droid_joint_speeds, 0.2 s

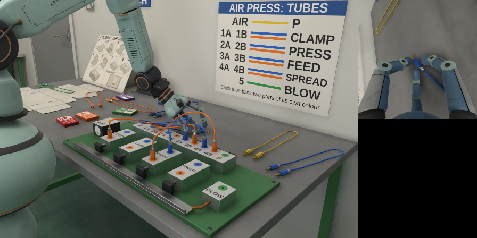R joints 12 52 105 -106 39 -23, 512 -272 4, 27 -69 -68, -25 63 -73, 24, tips 0 -22 147, 18 6 145, -17 6 145. Torso joints 292. Base. Camera -382 -778 406, 78 52 -34, 55 -83 0

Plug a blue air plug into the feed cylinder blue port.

[0.00, -0.01, 0.01, 0.00, 0.00, 0.01, 0.97, 0.000, 0.030, 0.000, -0.070, -0.044, -0.030, 0.080, -0.054, -0.035, -0.001, 0.000, 0.000, 0.00]
